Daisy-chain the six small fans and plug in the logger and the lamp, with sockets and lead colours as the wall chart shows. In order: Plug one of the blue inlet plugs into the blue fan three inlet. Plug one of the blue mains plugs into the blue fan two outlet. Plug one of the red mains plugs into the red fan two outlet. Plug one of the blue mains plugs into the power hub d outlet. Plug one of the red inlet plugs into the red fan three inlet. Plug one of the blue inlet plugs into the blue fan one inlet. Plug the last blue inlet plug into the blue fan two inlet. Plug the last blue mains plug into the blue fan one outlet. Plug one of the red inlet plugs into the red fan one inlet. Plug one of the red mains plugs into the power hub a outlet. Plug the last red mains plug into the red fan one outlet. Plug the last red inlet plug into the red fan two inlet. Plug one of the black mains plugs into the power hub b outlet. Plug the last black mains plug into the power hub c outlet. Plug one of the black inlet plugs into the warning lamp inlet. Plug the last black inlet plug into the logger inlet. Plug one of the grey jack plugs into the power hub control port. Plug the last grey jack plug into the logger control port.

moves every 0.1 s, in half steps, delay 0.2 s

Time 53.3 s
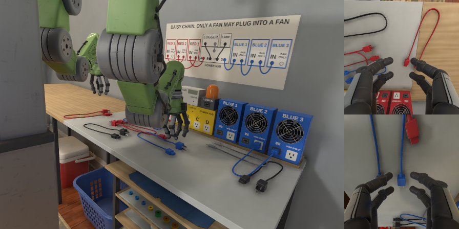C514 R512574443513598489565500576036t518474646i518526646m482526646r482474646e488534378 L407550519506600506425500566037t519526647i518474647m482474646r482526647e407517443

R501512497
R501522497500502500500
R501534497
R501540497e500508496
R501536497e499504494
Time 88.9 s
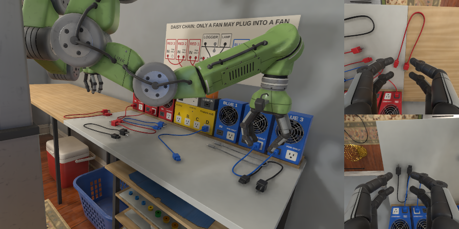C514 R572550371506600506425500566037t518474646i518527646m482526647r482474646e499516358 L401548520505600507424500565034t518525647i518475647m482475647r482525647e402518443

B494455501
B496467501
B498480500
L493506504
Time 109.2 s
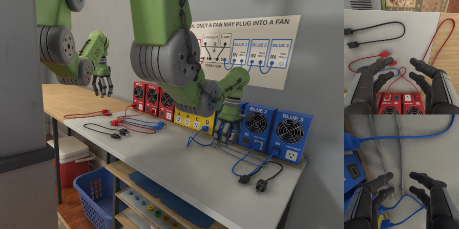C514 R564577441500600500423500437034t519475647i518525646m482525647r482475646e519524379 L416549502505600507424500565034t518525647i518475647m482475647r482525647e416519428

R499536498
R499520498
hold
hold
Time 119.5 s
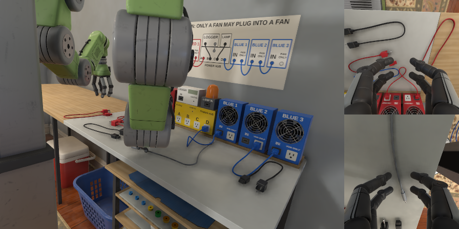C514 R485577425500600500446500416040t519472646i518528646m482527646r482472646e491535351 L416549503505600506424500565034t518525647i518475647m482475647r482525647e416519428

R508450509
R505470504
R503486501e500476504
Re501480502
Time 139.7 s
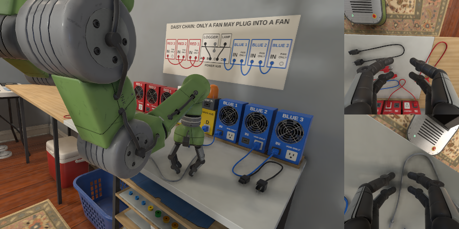C514 R519583394500600500402500519025t519479647i518521646m482521647r482479646e481538329 L402549486505600506424500565034t518525647i518475647m482475647r482525647e402518411

R516490537500512500500
R522496548500516500500
R521500550500518500500
R521502550500520500500
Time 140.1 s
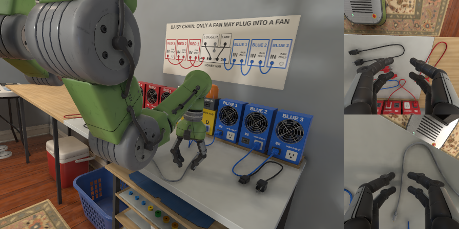C514 R522580401500600500404500527025t519479647i518521646m482521647r482479646e485537336 L402549486505600507424500565034t518525647i518475647m482475647r482525647e402518411

R521502550502520499500
R521506550502518499500
R520506549503516501500
R519510547501514502500
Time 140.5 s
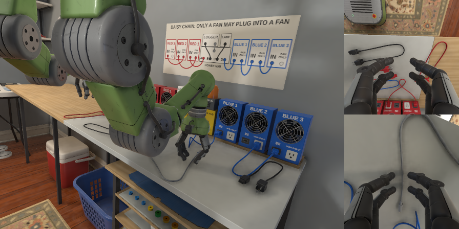C514 R526580412500600499408500540025t519479647i518521646m482521647r482479646e490536346 L402549486505600507424500565034t518525647i518475647m482475647r482525647e402518411

R518514541500510500500
R514518527502506499500
R506518510
R500514500
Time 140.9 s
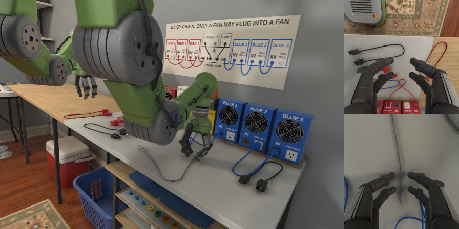C514 R530583421500600499412500547025t519479647i518521646m482521647r482479646e494533354 L403549486505600506424500565034t518525647i518475647m482475647r482525647e402518411

R499508498
hold
hold
hold
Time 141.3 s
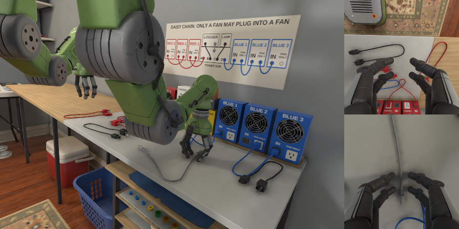C514 R530584421500600500412500547025t519479647i518521646m482521647r482479646e494534354 L402549486505600507424500565034t518525647i518475647m482475647r482525647e402518411

Rt500505500i500496500m500495500r500505500
hold
Rt500505500
Rt500505500i500496500m500495500r500505500
Rt500505500i500496500m500495500r500505500
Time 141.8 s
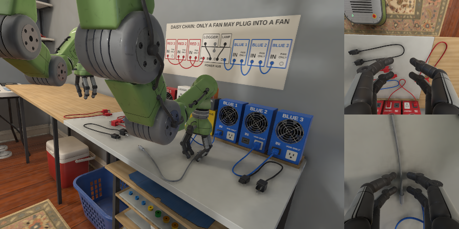C514 R530584421500600500412500547018t519483647i518517646m482517646r482483646e494534354 L402549486505600506424500565034t518525647i518475647m482475647r482525647e402518411

Rt500505500i500496500m500495500
Rt500505500i500496500m500495500r500505500
Rt500505500i500496500m500495500r500505500
Rt500505500i500496500m500495500r500505500
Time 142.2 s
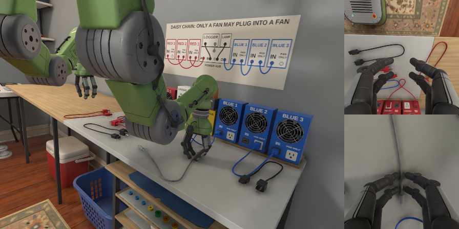C514 R530584421500600500412500547008t519489647i518513646m482512647r482488646e494534354 L402549486505600507424500565034t518525647i518475647m482475647r482525647e402518411

Rt500505500i500496500m500495500r500505500
Rt500505500i500496500m500495500r500505500
Rt500505500i500495500m500494500r500506500
Rt500506499m500493499r500507499
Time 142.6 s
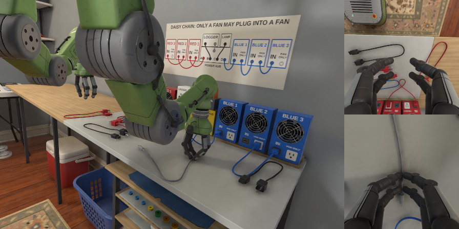C514 R530584421500600500412500547000t519494647i518510647m482509647r482491647e494534354 L402549486505600507424500565034t518525647i518475647m482475647r482525647e402518411

Ri500493499m500492499r500502499
Rt500505499i500492499m500496498
Rt500505498i500493497m500492497r500508497
Rt500511495i500487494m500486493r500516493
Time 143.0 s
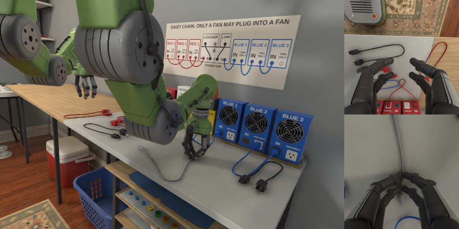C514 R530583421500600501412500547000t519495648i518509648m482507648r482491648e494534354 L402549486505600507424500565034t518525647i518475647m482475647r482525647e402518411

Rt500515492i500480489m500479489r500523489
R497508495t500516492i500478489m500477488r500524488
R489506490
R478506483500494500500
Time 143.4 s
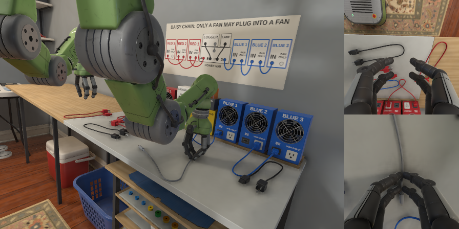C514 R530584421500600500412500547000t519496648i518508648m482507648r482492648e494534354 L402549486505600506424500565034t518525647i518475647m482475647r482525647e402518411

R468504477500484500500
R459502478498468501500
R450500483498452501500
R448500492500442500500t500512494i500482491m500480490r500520490
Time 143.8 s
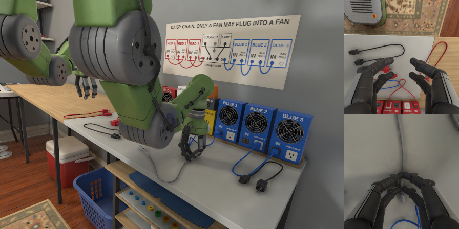C514 R524584418500600500407500537000t519498647i518508648m482507648r482492648e490535349 L402549486505600506424500565034t518525647i518475647m482475647r482525647e402518411

R450502502500438500500t500513493i500480490m500478489r500522489
R452502510500436500500t500514492i500479489m500478488r500523488
R456502517500436500500
R459504525500436500500
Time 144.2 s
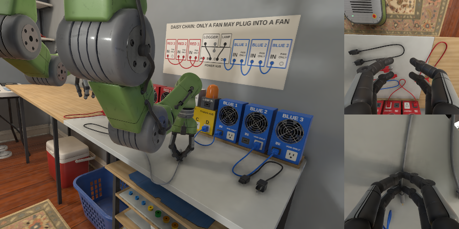C514 R514583418500600500400500494000t519498647i518508648m482506648r482493648e487536347 L402549486505600506424500565034t518525647i518475647m482475647r482525647e402518411

R460504534500436500500t500511494i500483491m500482491r500518491
R460504538500442500500t500507497i500489495m500489495r500512495
R464504538501454502500
R470504532501468502500
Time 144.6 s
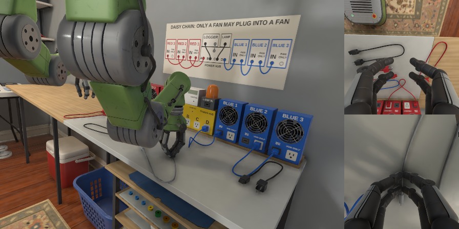C514 R505583425501600500412500452000t519498647i518508648m482506648r482494648e485534351 L402549486505600507424500565034t518525647i518475647m482475647r482525647e402518411

R477506523500484500500i500488495m500488495
R485508514i500489495r500512495
Rt499508496i500488494m500487494r500513494
Rt499509496i500486494m500486494r500514494
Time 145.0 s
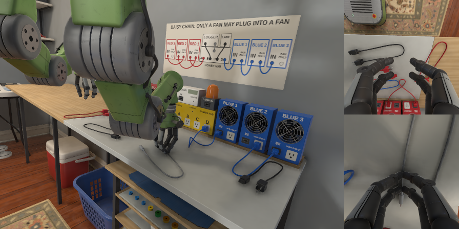C514 R500584430500600500421500439000t519497647i518508648m482506648r482494648e485533356 L402549486505600507424500565034t518525647i518475647m482475647r482525647e402518411

Rt499510495i500485493m500485493r500516493
Rt500511495i500483492m500483492r500517492
Rt500508496i500486493m500486493r500515493
Rt500497498i500497496m500498496r500502496
Rt499483500i500511499m500514499r500487499
Rt499481500i500518500m500520500r500481500
R501504497t500478500i500519501m500521500r500480500
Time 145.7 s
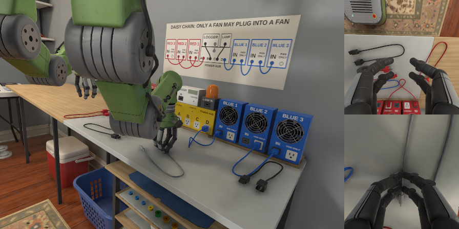C514 R500584431500600500421500439000t519496646i518508646m482507647r482493647e484533356 L402549486505600507424500565034t518525647i518475647m482475647r482525647e402518411

Rt500482500i500511500m500518500r500482500
Rt500490500i500505500m500513500r500487500
Rt500499500i500503500
Rt500504500i500503501
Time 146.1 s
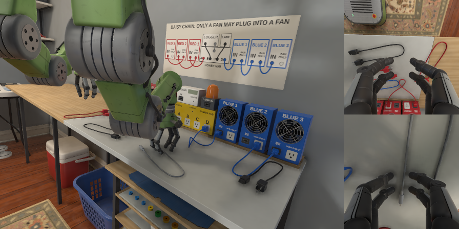C514 R500584431500600500421500439037t518471646i518524646m482528646r482472646e484533356 L402549486505600506424500565034t518525647i518475647m482475647r482525647e402518411

Rm500502500r500498500
Rm500500501r500500501
Rm500498501r500502501
Rm500497501r500503501
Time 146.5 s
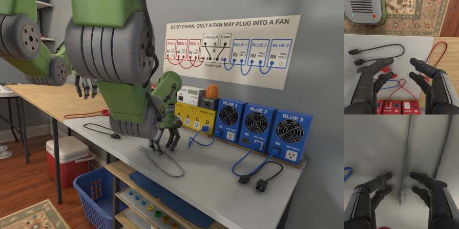C514 R500584431500600500421500439036t518474646i518526646m482532646r482468647e484533356 L402549486505600506424500565034t518525647i518475647m482475647r482525647e402518411

Ri500502501m500496501r500504501
Rm500495501r500505500
Rm500495500r500505499
R501502497m500495499r500505499
R503492498m500494500r500502500
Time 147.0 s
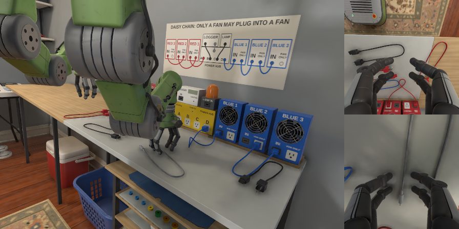C514 R500584431500600500421500439038t518474646i518527647m482530647r482472647e485533356 L402549486505600507424500565034t518525647i518475647m482475647r482525647e402518411

R505476501i500500499
R508454505i500499499m500499500
R509440506m500501500
R510430508i500499500
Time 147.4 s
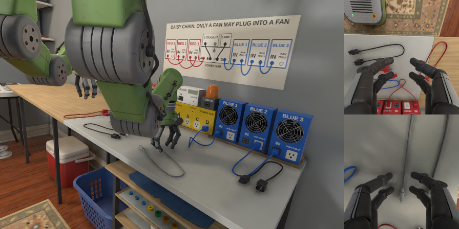C514 R501579431500600500420500439037t518474646i518527647m482524647r482474647e485532357 L403549486505600506424500565034t518525647i518475647m482475647r482525647e402518411

R507438508
R506456506
R504476502
R502488499
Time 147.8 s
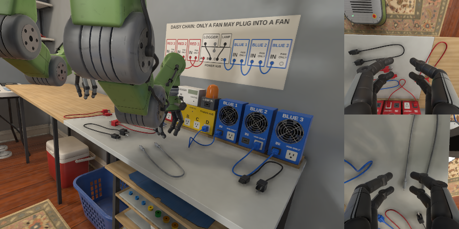C514 R502566433500600500420500440037t518474646i518526647m482526647r482474647e486527361 L402549486505600506424500565034t518525647i518475647m482475647r482525647e402518411

hold
hold
R502502499
hold
hold
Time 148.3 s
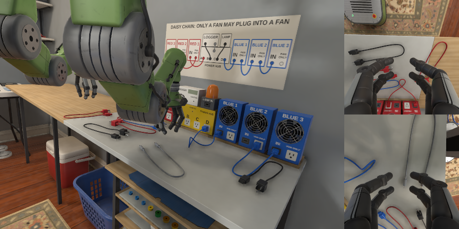C514 R502564433500600500420500440037t518474646i518526647m482526647r482474647e486526361 L402549486505600506424500565034t518525647i518475647m482475647r482525647e402518411

hold
B501502500
B507510500
B516523500
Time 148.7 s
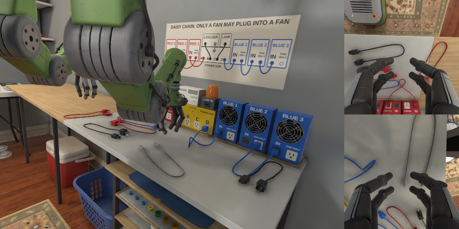C514 R503564433500600500420500440037t518474646i518526647m482526647r482474647e486526362 L402549486505600507424500565034t518525647i518475647m482475647r482525647e402518411

B524535500
B530544500
B535549500
B536551499
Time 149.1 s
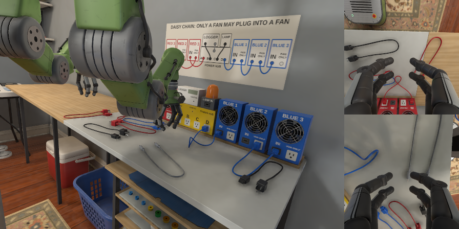C514 R499564447500600500420500440037t518474646i518526647m482526647r482474647e482526377 L399548500505600507424499565034t518525647i518475647m482475647r482525647e398518426

B534549499
B529543500
B523533500
B515521500
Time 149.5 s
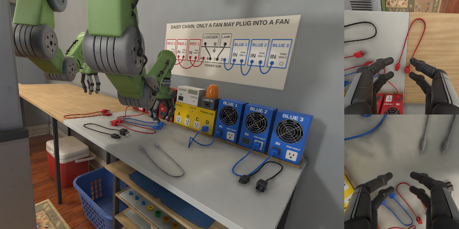C514 R493565473500600499420500440037t518474646i518526647m482526647r482474647e476526400 L393549526505600506424500565034t518525647i518475647m482475647r482525647e393518450

hold
hold
hold
hold
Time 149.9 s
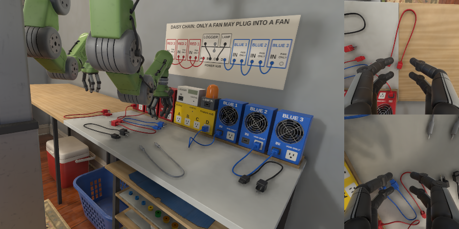C514 R491564479500600500420500440037t518474646i518526647m482526647r482474647e475526406 L391549531505600506424500565034t518525647i518475647m482475647r482525647e391518455

hold
hold
R498504504
hold
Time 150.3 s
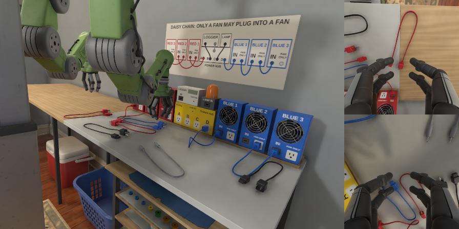C514 R492564478500600500420500440037t518474646i518526647m482526647r482474647e475526406 L391549531505600507424500565034t518525647i518475647m482475647r482525647e391518456

hold
hold
R501502497500502500500m500499500r500501500
R498502501500510500500t500501500i500497499m500496499r500504499
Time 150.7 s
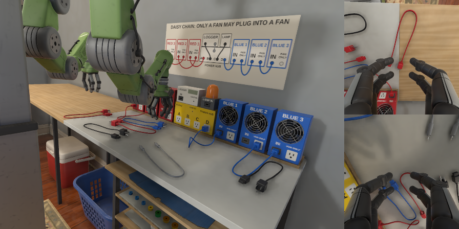C514 R491564478500600500420500440037t518474646i518526647m482526647r482474647e475526406 L391549531505600507424500565034t518525647i518475647m482475647r482525647e391518456

R496504505500522500500t500505499i500492498m500491498r500509498
R492504507500542500500t500501500i500498500m500498499r500502499
R489504509501560502500i500501501m500503501r500497501
R486502511503574501500m500505501r500495501
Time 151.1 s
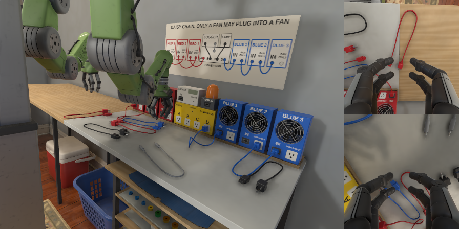C514 R491564479500600499412500453029t518477646i518522645m482520646r482480645e475526407 L391549531505600506424500565034t518525647i518475647m482475647r482525647e391518456

R486502511502580499500
R487502513502582499500
R486504515501582502500
R487506517501584502500
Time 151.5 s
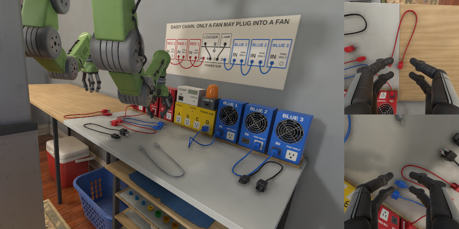C514 R488564482501600500400500506033t518475646i518524647m482525647r482475647e474528409 L391549531505600507424500565034t518525647i518475647m482475647r482525647e391518456

R487504517502584499500
R488504519502582499500
R488504519503582501500
R489506521503584501500
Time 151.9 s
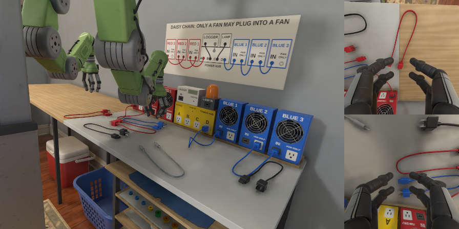C514 R485565486501600500421500561033t518475646i518524647m482525647r482475647e473528413 L391549531505600506424500565034t518525647i518475647m482475647r482525647e391518456

R492508521500584500500
R494508525500582500500
R496510524502582499500
R497512523502584499500
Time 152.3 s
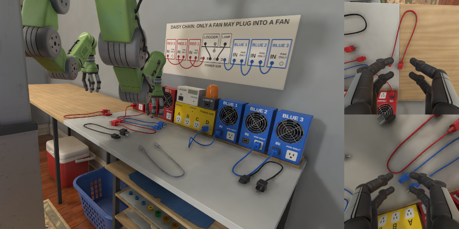C514 R483566491501600500468501595033t518475646i518524647m482525647r482475647e473527417 L391549531505600507424500565034t518525647i518475647m482475647r482525647e391518456

R499514522503582501500
R500518519503576501500
R502522515502568499500
R501526509502542499500
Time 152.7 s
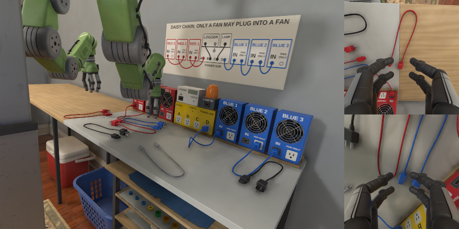C514 R483569496501600499524500597033t518475646i518525647m482525647r482475647e473525421 L391549531505600506424500565034t518525647i518475647m482475647r482525647e391518456

R499526503
R499520498
R501510497
hold
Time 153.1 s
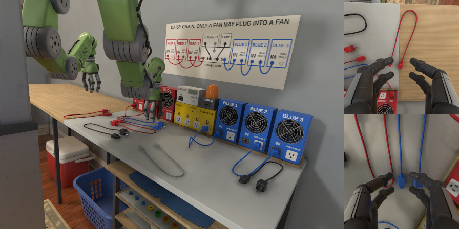C514 R483573497502600499542500591033t518475646i518525647m482525647r482475647e473525422 L391549531505600506424500565034t518525647i518475647m482475647r482525647e391518456

hold
hold
R500510496500502500500
R496520493
R495534491
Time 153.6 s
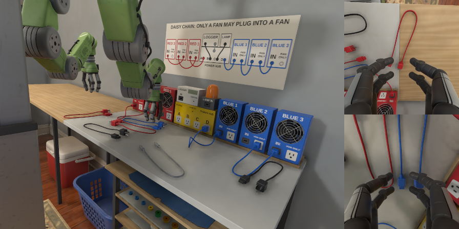C514 R483574497502600500542500591033t518475646i518525647m482525647r482475647e473525421 L391549531505600506424500565034t518525647i518475647m482475647r482525647e391518456

R497540495
R500538496
R501528497
R502516499
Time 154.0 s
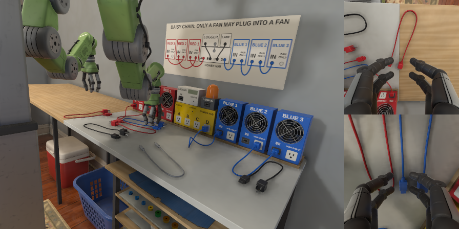C514 R482580496502600499543500590033t518475646i518525647m482525647r482475647e472526420 L391549531505600506424500565034t518525647i518475647m482475647r482525647e391518456

R503508501
R502502503
R502502503
hold
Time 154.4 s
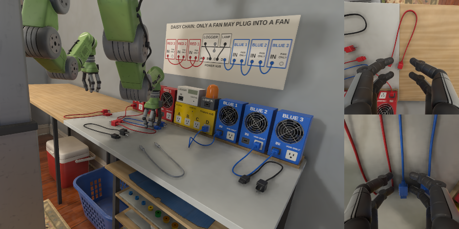C514 R482583496502600499543500590033t518475646i518524647m482525647r482475647e472526420 L391549531505600506424500565034t518525647i518475647m482475647r482525647e391518456

hold
R500502496
R498502492
hold
